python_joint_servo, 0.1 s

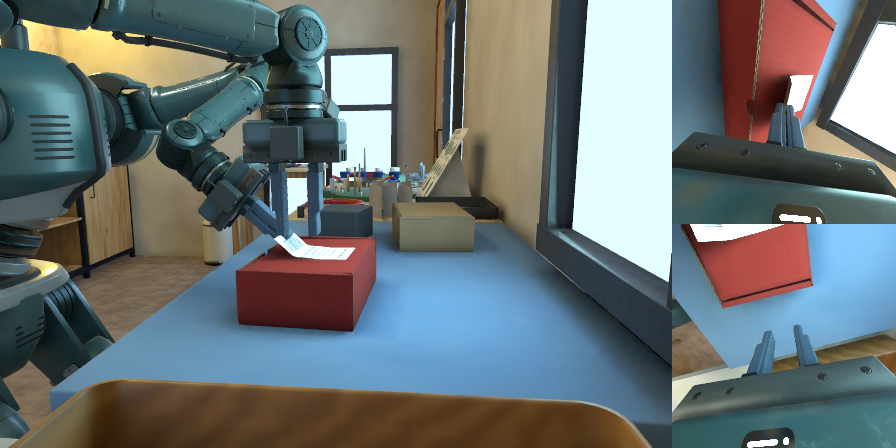R joints 112 30 -111 83 -70 84 -41, 524 -160 146, 1 0 -100, 100 -1 1, 28. L joints 107 11 -114 120 -133 83 28, 456 -1 102, 76 -1 -65, 65 -1 76, 0. Torso joints 347. Base. Camera 681 -736 250, -19 97 -17, 98 19 -1
right.servo_j([1.956, 0.532, -1.930, 1.451, -1.229, 1.458, -0.719])
right.gripper.move(0.028)
left.servo_j([1.872, 0.186, -1.986, 2.098, -2.323, 1.451, 0.491])
left.gripper.move(0.000)
torso.move(0.347)
base.move(0.000, 0.000, 0.000)

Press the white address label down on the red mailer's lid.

right.servo_j([1.945, 0.446, -1.934, 1.425, -1.213, 1.432, -0.666])
left.servo_j([1.874, 0.188, -1.985, 2.099, -2.321, 1.450, 0.490])
